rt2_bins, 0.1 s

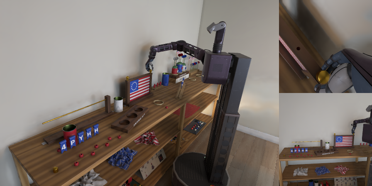R 563 -321 266, -40 13 -91, 86 -29 -42, 32, tips 13 17 104, 18 61 105, 3 61 105, -10 62 102, -23 63 92. Base. Camera 391 1397 701, 15 -92 -37, -98 -17 3

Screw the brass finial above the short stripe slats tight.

0 128 128 128 128 128 170 155 128 128 128 128 128 128 128 128 128 128 128 128 128 128 128 128 128 128
